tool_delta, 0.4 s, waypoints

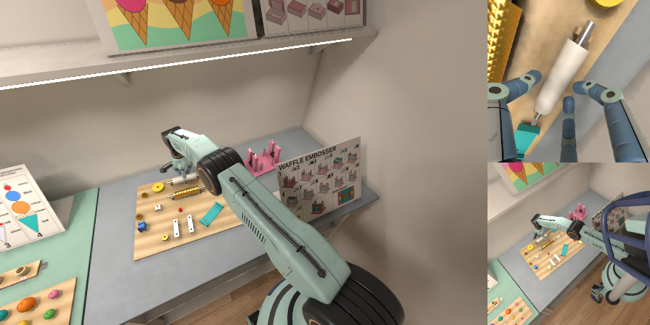R -298 706 598, -9 99 10, -33 -13 93, 38, tips 0 -50 147, 14 7 147, -14 8 147. Base. Camera 754, 0 72 69, 100 0 0

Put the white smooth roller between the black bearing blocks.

R499498516500500500499t500500500i499500499m500500501
